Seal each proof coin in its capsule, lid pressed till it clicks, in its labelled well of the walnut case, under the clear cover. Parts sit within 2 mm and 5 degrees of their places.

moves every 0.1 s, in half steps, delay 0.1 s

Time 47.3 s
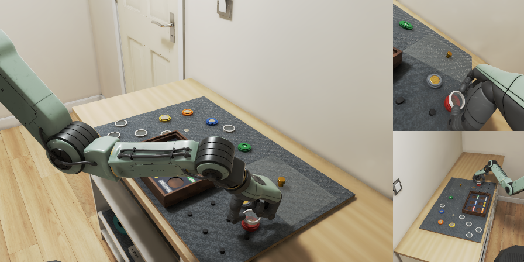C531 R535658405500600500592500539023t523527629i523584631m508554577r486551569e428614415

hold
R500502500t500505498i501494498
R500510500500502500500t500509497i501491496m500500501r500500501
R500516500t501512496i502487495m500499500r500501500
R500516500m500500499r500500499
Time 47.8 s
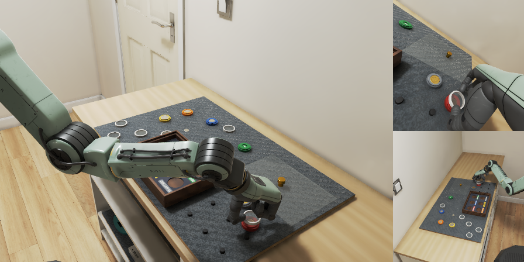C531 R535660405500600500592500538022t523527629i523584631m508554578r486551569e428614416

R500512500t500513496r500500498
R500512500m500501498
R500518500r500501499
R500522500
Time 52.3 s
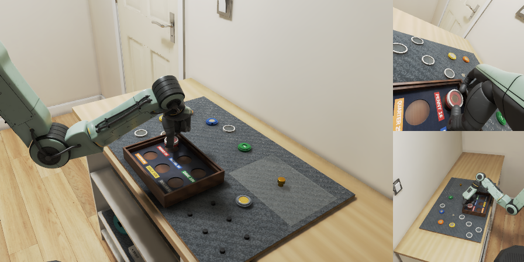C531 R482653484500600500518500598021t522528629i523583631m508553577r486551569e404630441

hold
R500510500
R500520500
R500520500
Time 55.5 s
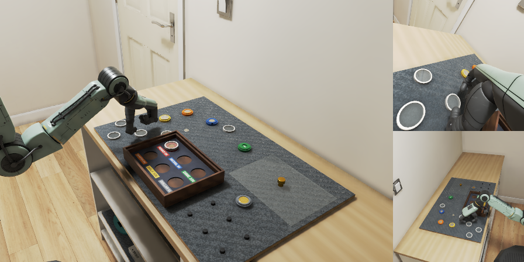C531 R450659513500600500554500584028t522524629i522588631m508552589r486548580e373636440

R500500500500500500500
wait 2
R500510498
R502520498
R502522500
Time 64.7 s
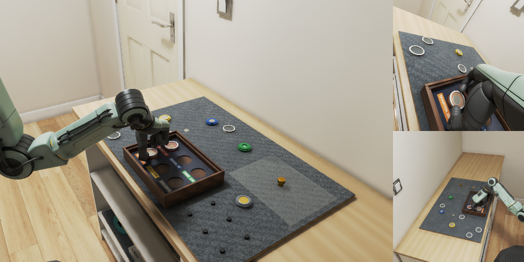C531 R464658473500600500534500594023t523527630i523584630m508553577r486551568e381636437

R500502498t500503499i500496499
R500500500t500501500i500499500
R500500500t500499500i500501500
hold
Rt500498500i500502500
hold
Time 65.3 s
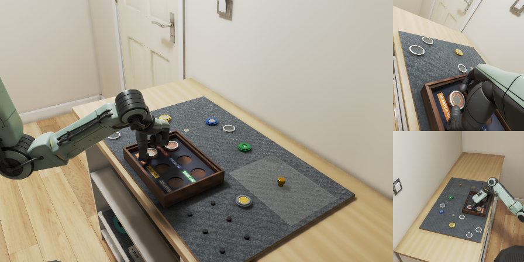C531 R464658473500600500534500594025t523525630i523585630m508553577r486551568e381636437

R500498500i500502500m500500503r500499502
R500490500t500500499m500499507r500499506
R498480502m500499508r500498508
R490468515m500500507r500499507
R482462532500504500500t499499500i499502500m500500505r500499505
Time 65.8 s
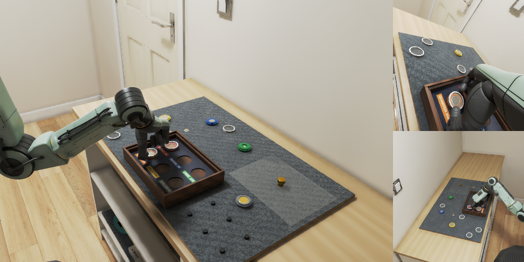C531 R464655473500600500535500594025t523525629i523587630m508552585r486549575e382636437

R468468555500506500500
R456480571500508500500m500500502r500500502
R449492581500508500500i500501500
R448502585502508500500
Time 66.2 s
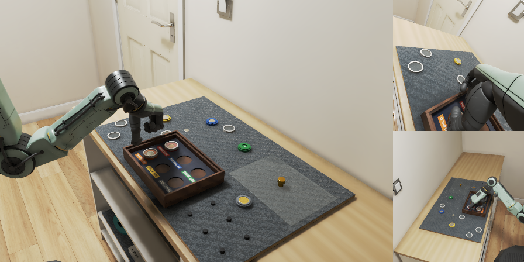C531 R456649487500600499539501592027t522524629i522588630m508552589r486549579e377636439

R448508585502510500500
R448510583502510500500
R448514583502508500500
R449518581502508500500
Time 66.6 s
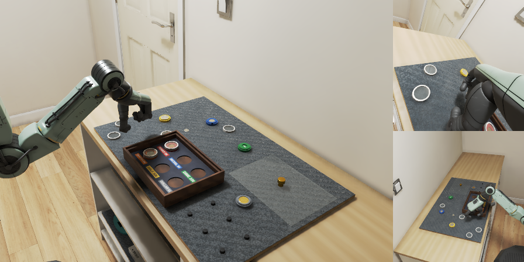C531 R444650506500600499546501589028t522524629i522589630m508552589r486549580e371637439

R451522581502510500500
R453524579502508500500
R460524566502506498500
R468524551502506498500
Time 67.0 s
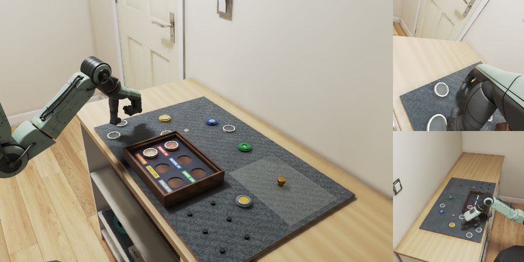C531 R433655523500600499551501586028t522524629i522589630m508552589r486549580e370637439

R480522534
R490516517502502500500
R497508506
hold
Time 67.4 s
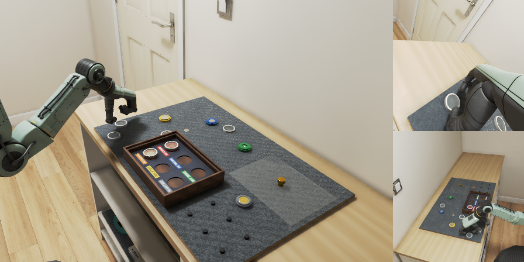C531 R429659530501600499554500584028t522524629i522589630m508552589r486549580e369637439

hold
R500500500
R500502500
R500512500
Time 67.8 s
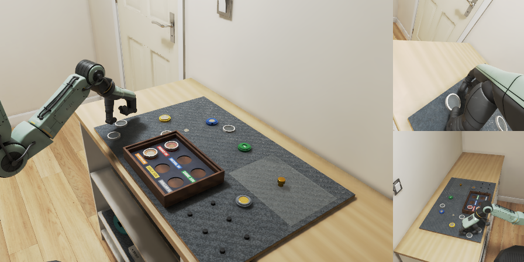C531 R429660530501600500554500584028t522524629i522589630m508552589r486549580e369637439

R500520500
R500522500
R500520500t500502500i500498500
R500512500t501505500i501495500
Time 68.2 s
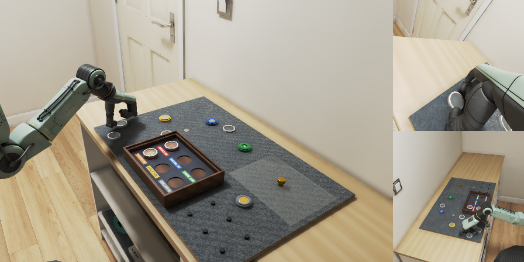C531 R430664530500600500554500584027t522524629i522589630m508552589r486549580e368637438

R500506500
Rt500504500i500495500
Rt500499500i500499500
Rt500501499i500497499m500500499r500500499
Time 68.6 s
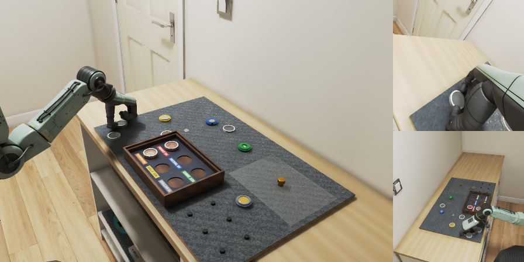C531 R429665530501600500554500584022t522527629i522585631m508552589r486549580e368637437

Rt500502499m500500496r500500496
Rt500503499
Rt500504499i500496500m500500496r500500496
Rt501505498i501495499m500500496r500500497
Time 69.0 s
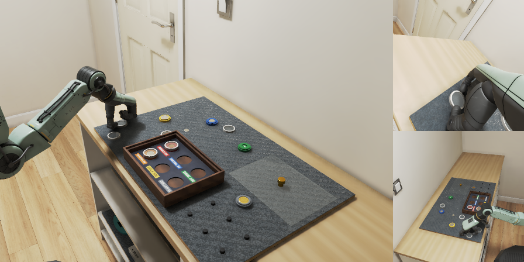C531 R430665530501600500554500584022t522527629i522584630m508552585r486549575e368637437

Rm500500496r500500497
R500500500500500502500t501506498i501494498m500500496r500501497
R502492502t500505498m500500496r500501497
R510484503i501495499m500500496r500501497
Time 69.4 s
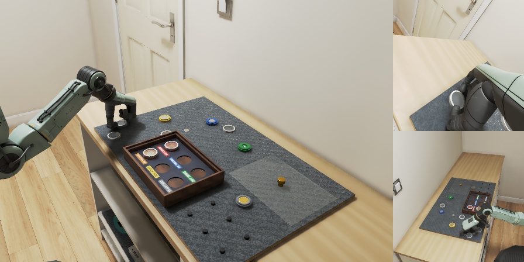C531 R430664530500600500554500584022t523527629i523584630m508553580r486550571e368637438

R533478508500504500500m500501497r500501497
R557478515500510500500t500504499m500501498
R578478521500514500500r500501498
R594482523500514500500i500495498r500501499
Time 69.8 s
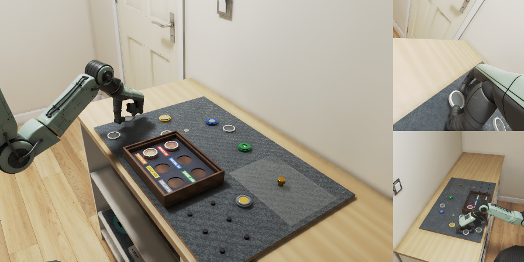C531 R441659533500600500559500580022t523527629i523584631m508553577r486551568e376636446

R600484523500514500500
R598488523500516498500
R586494520500514498500
R571500516500512498500m500500501r500500501
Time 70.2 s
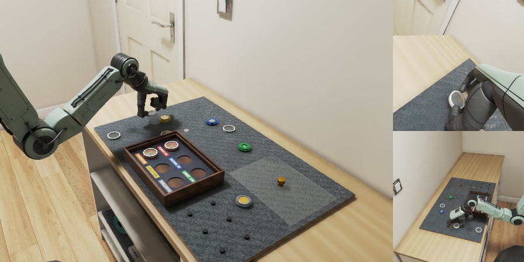C531 R463657538499600500568501574022t523527629i522584631m508554576r486551568e389632457

R547506511500508498500
R525510507500504498500
hold
R500502500
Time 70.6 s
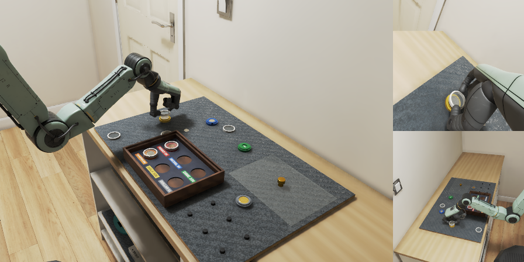C531 R470658539499600500571501571022t523527629i522584631m508554577r486551569e393630460

hold
hold
R500510500t499505498i501494498m500500501r500499501
R500518500t500509497i502491496
